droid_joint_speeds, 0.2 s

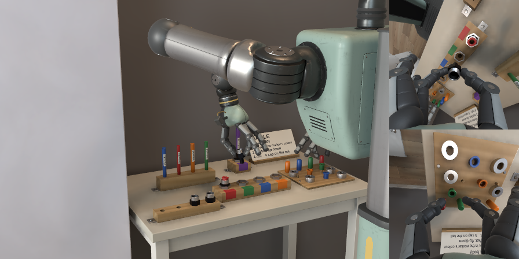R joints 96 46 -112 98 -69 5 42, 528 -256 71, -2 8 -100, -17 98 8, 32, tips 0 -26 144, 23 103 129, 0 24 146, -23 103 129. L joints 103 26 -110 97 -72 24 11, 487 93 139, -23 -13 -96, 84 48 -26, 21, tips 0 21 145, 23 -77 145, 0 -18 147, -23 -77 145. Torso joints 697. Base. Camera -890 857 647, 88 -39 -27, -41 -91 -2

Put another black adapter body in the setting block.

[-0.15, -0.03, -0.04, -0.11, 0.13, -0.08, -0.07, 0.75, 0.000, 0.000, 0.000, 0.000, 0.000, 0.000, 0.000, 0.000, 0.000, 0.000, 0.000, 0.000, -0.22, -0.04, -0.07, -0.08, 0.13, -0.18, -0.04, 0.95, 0.000, 0.000, 0.000, 0.000, 0.000, 0.000, 0.000, 0.000, 0.000, 0.000, 0.000, 0.000, 0.001, 0.000, 0.000, 0.00]
